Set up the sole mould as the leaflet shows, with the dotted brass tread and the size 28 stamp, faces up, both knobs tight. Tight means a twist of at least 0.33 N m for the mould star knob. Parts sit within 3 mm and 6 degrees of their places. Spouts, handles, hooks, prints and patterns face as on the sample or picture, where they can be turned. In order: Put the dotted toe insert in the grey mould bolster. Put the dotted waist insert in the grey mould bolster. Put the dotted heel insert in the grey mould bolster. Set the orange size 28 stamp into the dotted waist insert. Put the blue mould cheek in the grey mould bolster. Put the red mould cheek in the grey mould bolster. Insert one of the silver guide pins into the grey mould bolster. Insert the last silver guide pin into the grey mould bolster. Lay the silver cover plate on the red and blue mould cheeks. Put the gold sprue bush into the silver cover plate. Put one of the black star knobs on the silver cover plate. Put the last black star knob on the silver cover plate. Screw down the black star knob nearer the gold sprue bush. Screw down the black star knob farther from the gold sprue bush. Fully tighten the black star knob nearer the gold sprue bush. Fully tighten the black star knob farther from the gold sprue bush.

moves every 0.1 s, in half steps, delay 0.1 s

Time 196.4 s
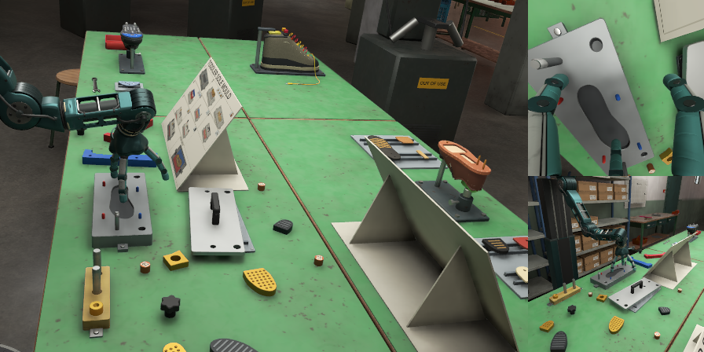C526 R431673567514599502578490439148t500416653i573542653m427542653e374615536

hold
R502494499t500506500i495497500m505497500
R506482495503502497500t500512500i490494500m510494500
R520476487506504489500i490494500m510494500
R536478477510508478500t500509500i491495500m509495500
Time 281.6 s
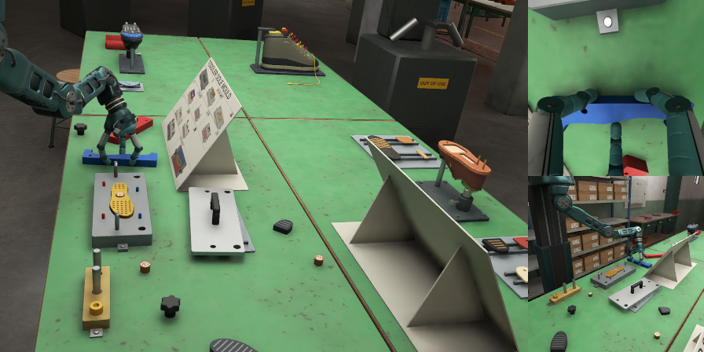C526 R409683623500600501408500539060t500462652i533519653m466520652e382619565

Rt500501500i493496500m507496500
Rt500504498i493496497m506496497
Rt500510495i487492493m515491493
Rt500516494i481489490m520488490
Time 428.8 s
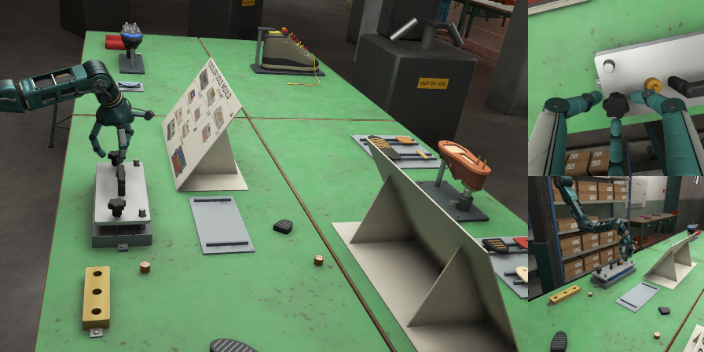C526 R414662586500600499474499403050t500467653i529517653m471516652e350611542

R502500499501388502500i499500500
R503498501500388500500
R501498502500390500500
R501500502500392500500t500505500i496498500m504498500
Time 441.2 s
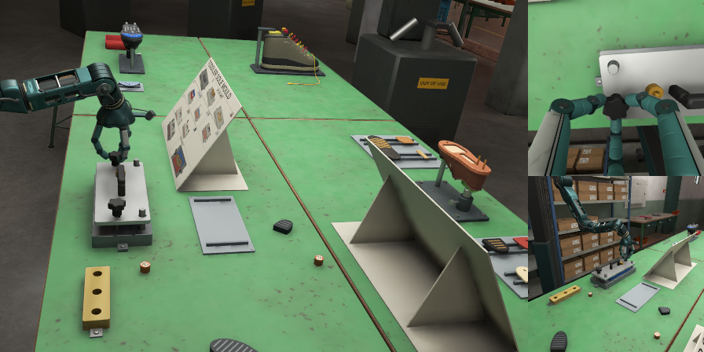C526 R414663586499600500457499410033t500475652i521512651m478513652e349611542

R499498503499570498500t500499500m499501500
R499498503499528498500t500498500i501501500m499501500
Rt500498500i501501500m498501500
Rt500495500i503502500m496502500
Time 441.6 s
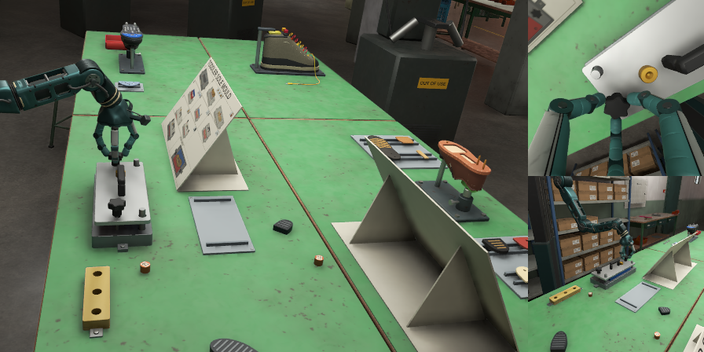C526 R414663587500600500424500435039t500473652i524514652m476514652e344614543

Ri504502500m496502500
Rt500496500i504502500
R499500498500486500500
R499502498500446500500
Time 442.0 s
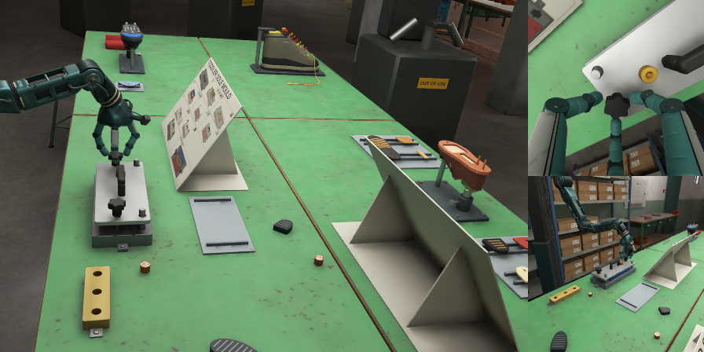C526 R414663587500600500425500434047t500468652i528516652m472516652e344614543

R499502498498408501500
R502500499500392500500
R503500501501388502500
R503500501501390502500
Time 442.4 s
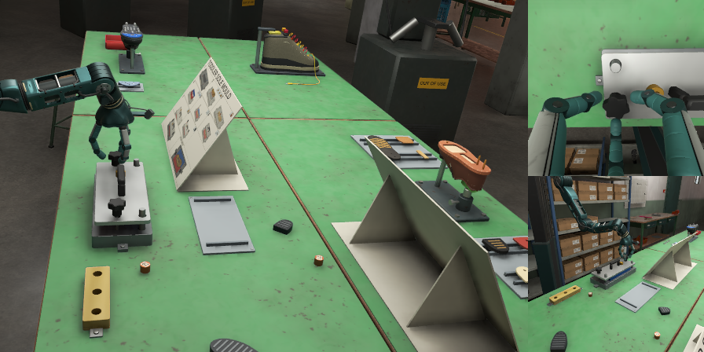C526 R414663586500600499492499400049t500467652i529517652m472516652e352609542

R501498502500390500500
R500498500500390500500
R500498500500390500500t500503500i497498500m503498500
R500500500501396502500t500504500i496498500m504498500
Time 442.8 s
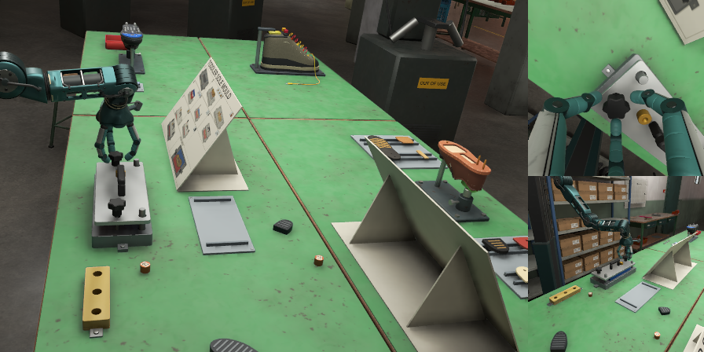C526 R414663586500600499559499419049t500467652i529517652m472516652e362601546

R501500502501406502500i496498500m504498500
R500500500500440500500t500504500i496498500m504498500
R498500501500476500500t500504500i496498500m504498500
Rt500499500i496498500m499500500
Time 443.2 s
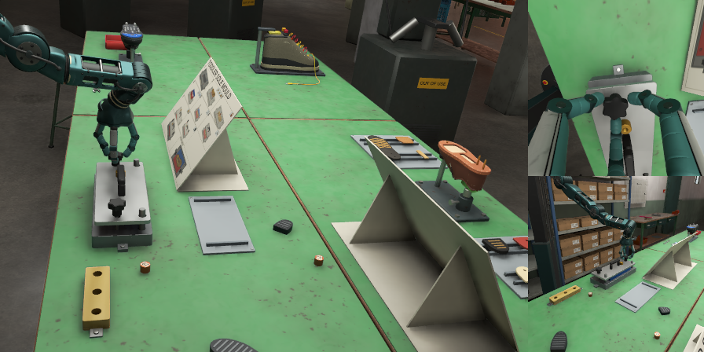C526 R414663587500600500593500462040t500472652i524514652m476514653e373586553

Ri496497500
Rt500503499i496498498m505497498
R500500500500504500500t500512497i487493494m515491494
R500502500500536500500t500519493i478487488m524486488
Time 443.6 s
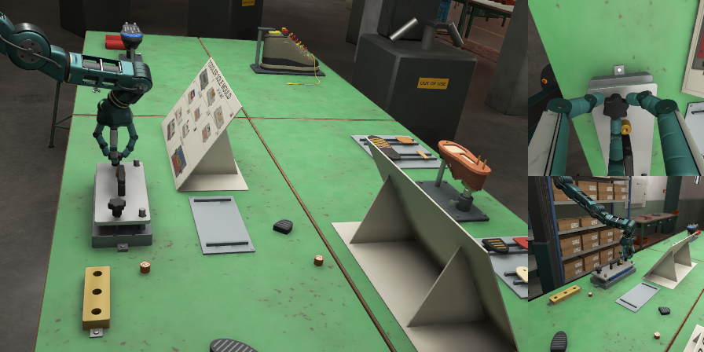C526 R414663587500600500593500462036t500473652i522513652m476514652e373586553

R499500498500574500500i479488489m522487489
R499500498500596500500t500515494i481489490
R499500498500606500500t500514495i482490491m519489491
R497500499500610500500t500516493i479488489m522488489
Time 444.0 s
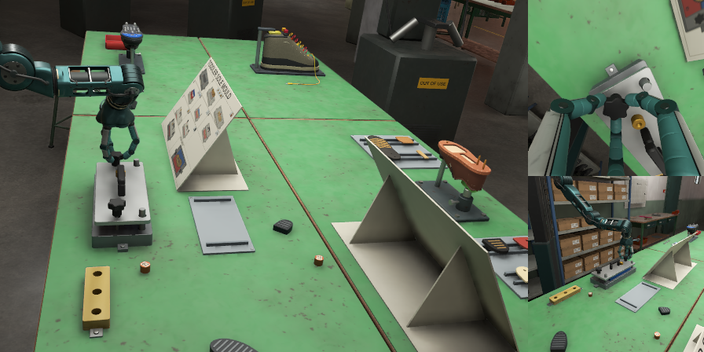C526 R414663587500600499560500420034t500474652i521512652m477513652e366597548

R497500499502612499500t500518492i477487487m524486487
R497500499502612499500t500520491i475485485m527485485
R497498499499612498500t500519491i476486486m526486486
R498498501499612498500t500509497i488493495m513493495
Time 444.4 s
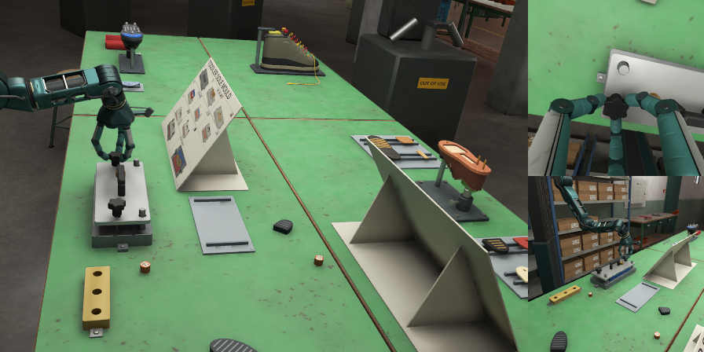C526 R414663586499600500483500401034t500475652i521512652m478513652e353609542

R496498502499610498500t500499500i500500501m499500500
R498498501501582497500i501500500
R499500503501540497500t500498500i501501500m498501500
Rt500498500i501501499m498501500
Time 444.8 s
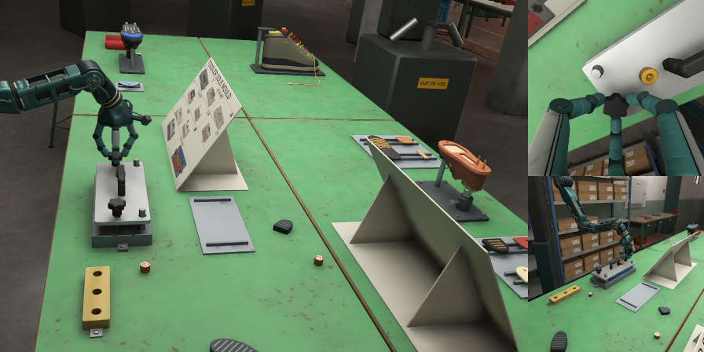C526 R414663586500600500426500433038t500473652i523513653m476514652e344614542

Rt500497500i502501499m497502500
R500500500t500496500i504502499m496502500
Ri505503500
Rt500497500i504502500
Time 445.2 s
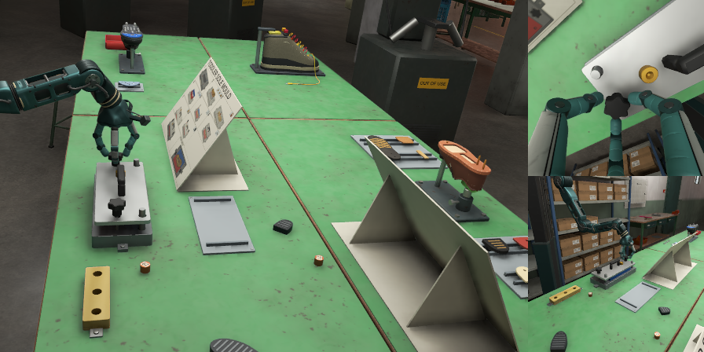C526 R414663587500600500425500434045t500469652i526515652m473516652e344614542

R500500500500490500500i502501500
R499500498498450501500
R501500497498412501500
R502500499500394500500
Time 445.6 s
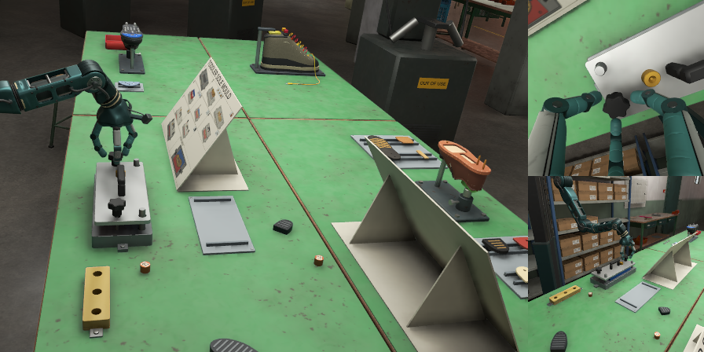C526 R414663586500600499443499418049t500467652i529517652m472516652e345613542

R503500501501390502500
R503500501501390502500
R503498501502390499500
R502500499502390499500
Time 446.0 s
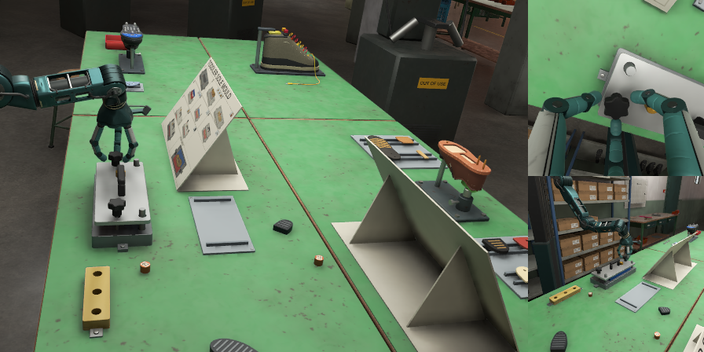C526 R414663586500600499529499404049t500467652i529517652m472516652e358605544

R500500500500392500500t500502500i498499500m503498500
R501498502500396500500t500504500i496498500m504497500
R501498502500404500500
R500500500499436503500t500504500i496498500m504497500
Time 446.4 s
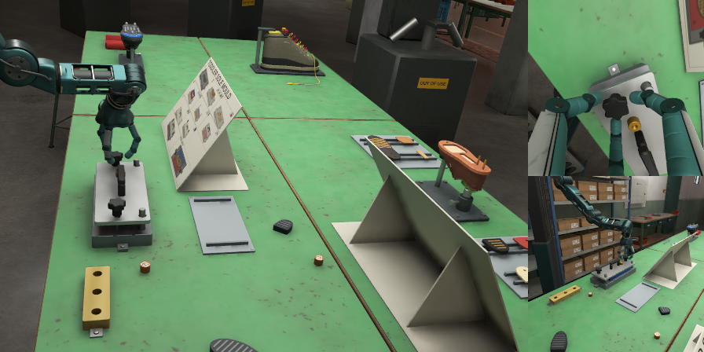C526 R414663587501600500583499444044t500469652i527516652m474515653e368594549

R498500501t500504501i496498501m505497500
R498500501500496500500m501500500
Rt500499500i496498500
Ri495497499m500500499
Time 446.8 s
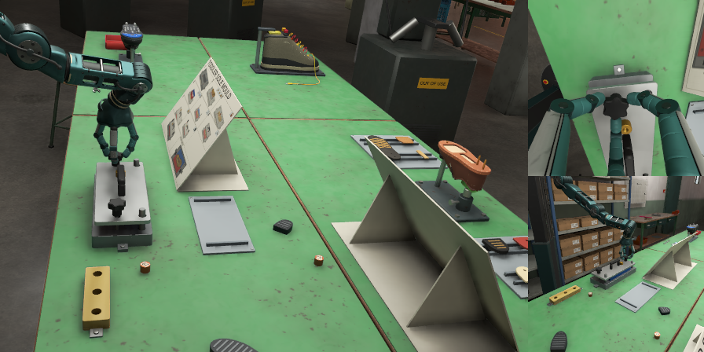C526 R414663587500600500592500462039t500472653i524514653m476514653e373585553

R500502500500506500500t500509497i490494496m512493496
R500502500500536500500t500517494i482490491m520488491
R497502499500572500500
R497500499500594500500t500517493i481489490m521488489
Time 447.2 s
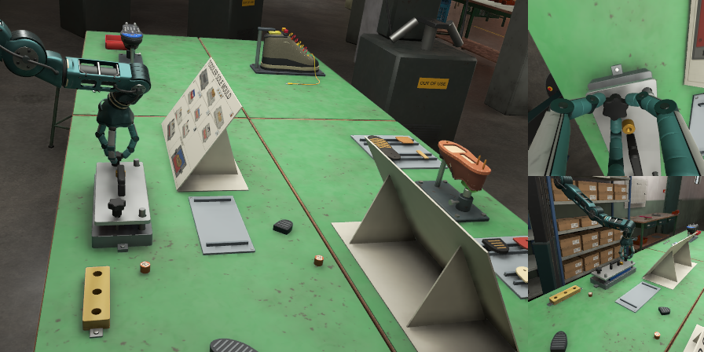C526 R414663587500600500584500446035t500474652i521512652m477513653e371589551

R499500498500604500500t500518492i479488488m524486487
R497500499500610500500t500520491i476486486m526485486
R497500499500612500500t500522490i474485484m528484484
R498500501502612499500
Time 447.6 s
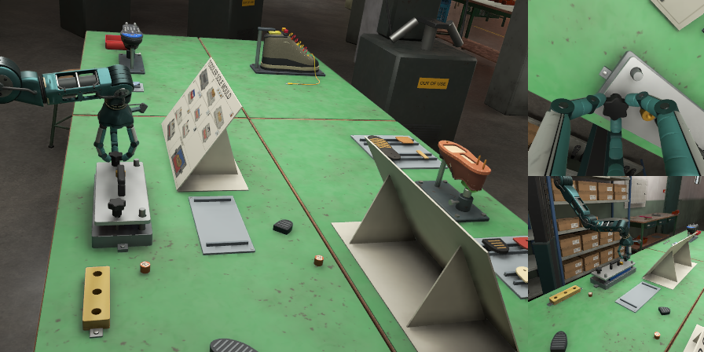C526 R414663586500600499523499403034t500474652i521512652m478513652e359604544

R498498501501612497500t500521491i475486486m527485485
R496498502499612498500t500510496i487493494m513492494
R496500502500610500500t500499500i500500501m500500501
R499498503502582499500i501500500m499501500
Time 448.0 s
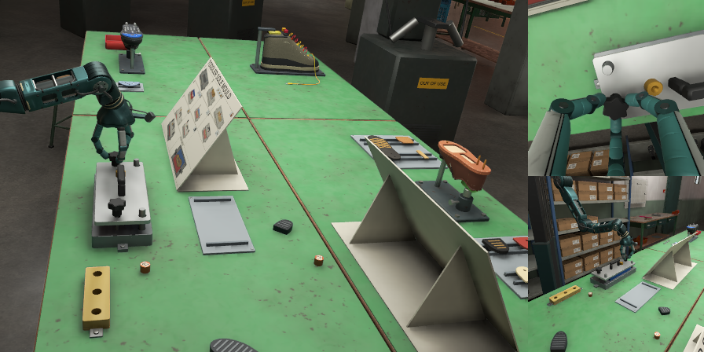C526 R414663586499600499445499416035t500474652i522512652m477513652e348612542

R499498503501540497500t500498500i501501500m498501500
Rt500498500i501501499m498501499
Rt500497500i502501499m497502500
Rt500496500i504503499m496502500
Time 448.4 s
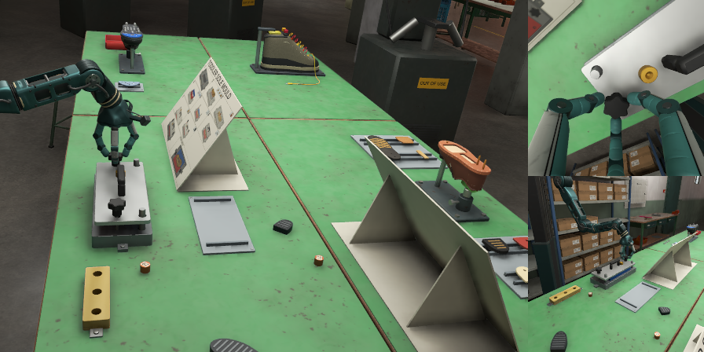C526 R414663587500600500425500434040t500471652i525514653m475514652e344614543

Ri505503500
Ri503502500
R499500498500476500500t500499500
R499500498500434500500
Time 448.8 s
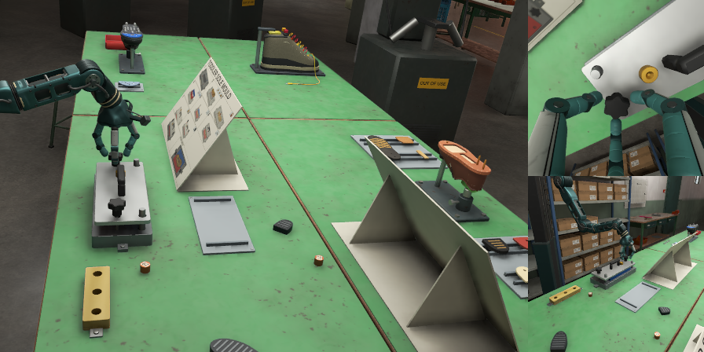C526 R414663587500600500426500433048t500468652i529517652m472516653e344614543

R502500499500402500500
R503500501500392500500
R503500501500390500500
R502500499500390500500
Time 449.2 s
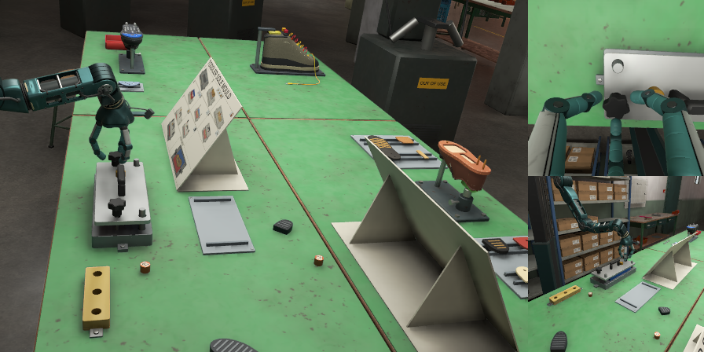C526 R414663586500600499497499400049t500467652i529517652m472516653e353609542

R502498499500390500500
R501498502501390502500
R501500502501394502500t500505500i496498500m505497500
R501500502500400500500
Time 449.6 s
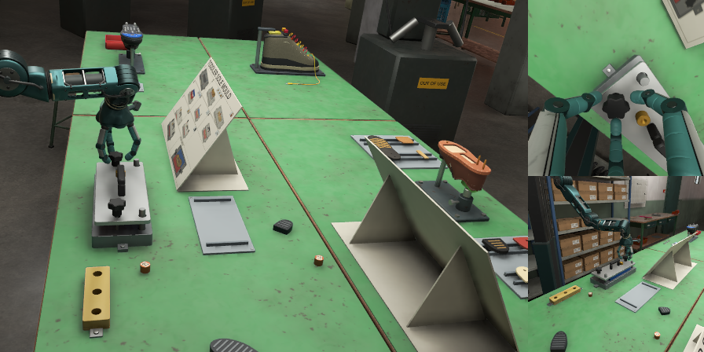C526 R414663586500600500570500429048t500468652i528516652m472516653e366596548

R500500500500416500500
R498498501500452500500t500505500i496498500m505497500
R498500501500484500500t500501500i496498500m501500499
Ri496498500
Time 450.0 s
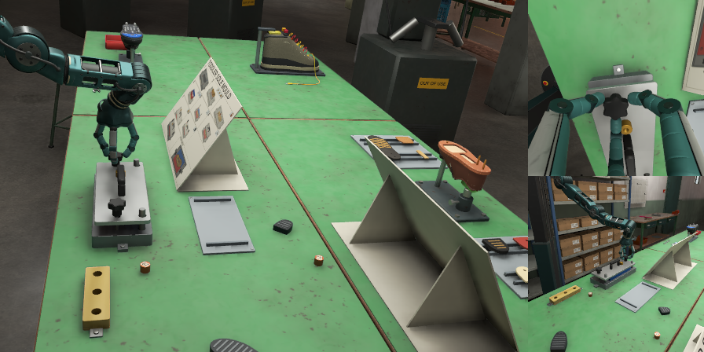C526 R414663587500600500592499461039t500472653i524514652m475514653e373587553

Rt500502500i499499500m504498499
Rt500511496i489494495m515492494
R500500500500510500500t500517493i482490491m522487490
R500500500500542500500t500517493i481489491
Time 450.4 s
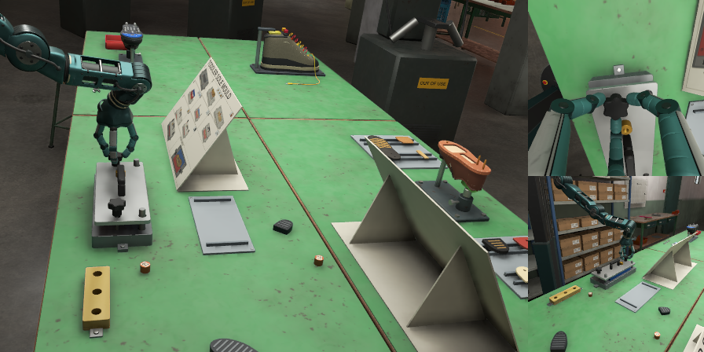C526 R414663587500600500592499460037t500473653i523513652m476514653e373586553

R500500500500574500500i482490491
R500500500500590500500
R499500498502596499500
R499500498502596499500t500517493i482489491m522487489
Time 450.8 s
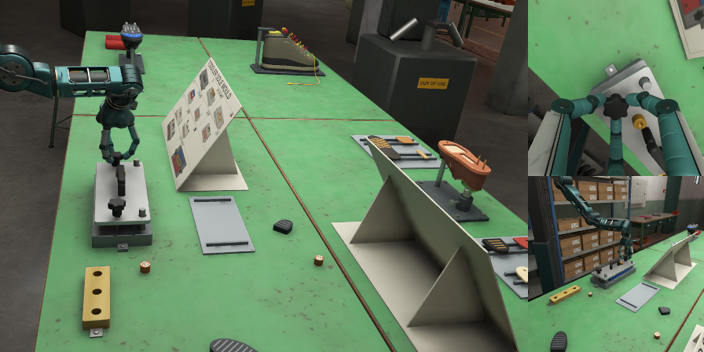C526 R414663587500600499559499419035t500474652i522513652m477513652e366597547

R498498501500596500500t500519492i479488489m524486487
R498498501500596500500t500521490i477486487m526484485
R498498501502590499500t500522490i475486486m527484484
R498498501502558499500m527484484
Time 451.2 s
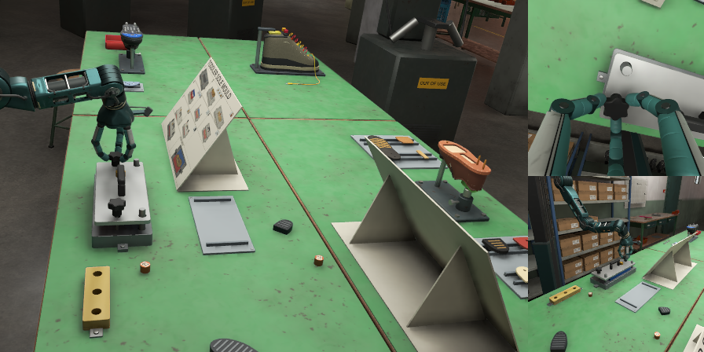C526 R414663586500600500492500400035t500475652i522513652m477513652e354608542

Rm527484484
hold
hold
R498498501498532501500
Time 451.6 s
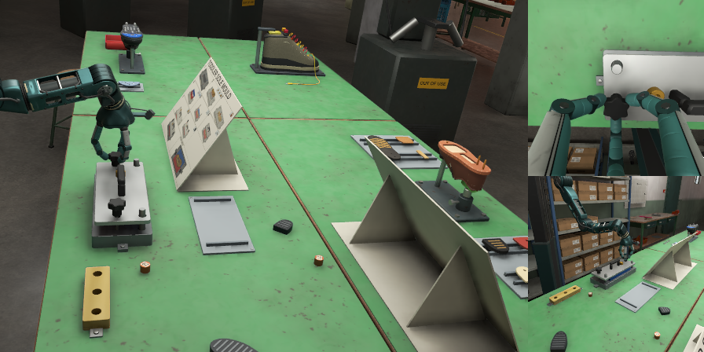C526 R414663586500600500475500403034t500475652i522513652m477513652e350611542

R498498501498566501500t500519491i478487488m524485487
R498498501500580500500t500516494i481489491m521487490
R498498501501576497500t500518492i479488489m523486488
R498498501499548498500t500520491i476486487m526484486
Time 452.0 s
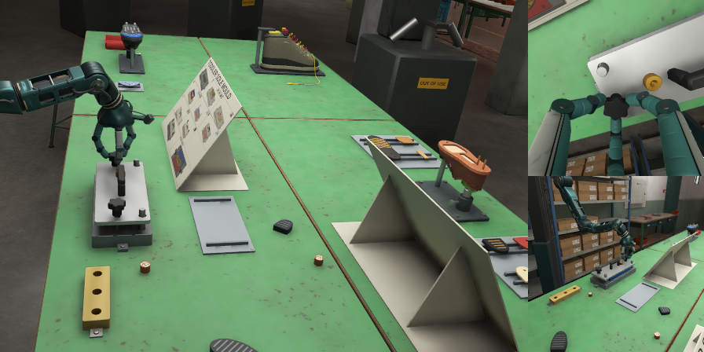C526 R414663586499600500435500424035t500475652i522513652m477513652e346613542

R499498503500518500500t500522490i475485486m527484485
Ri475485485m526484485
Rt500521490m526484485
Rt500516493i480488490m520488490
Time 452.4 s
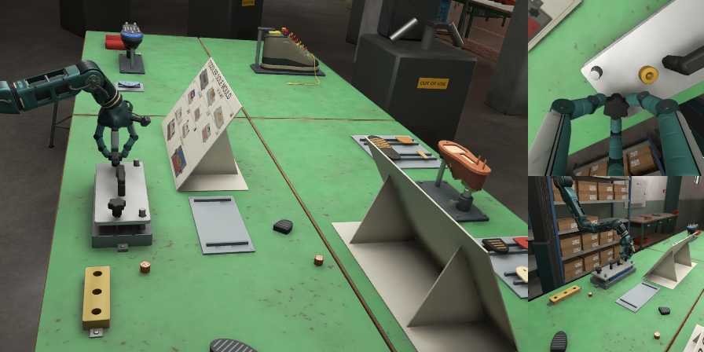C526 R414663586500600500425500434034t500475652i522513652m478513652e344614542

Rt500506498i493496497m507496497
Rt500499500i501500500m499500500
Rt500499500
Rt500498500i501500500m499501500
Rt500498500i501500500m498501500
Rt500495500i503502500m495503500
Rt500495500i504502500
Ri504502500
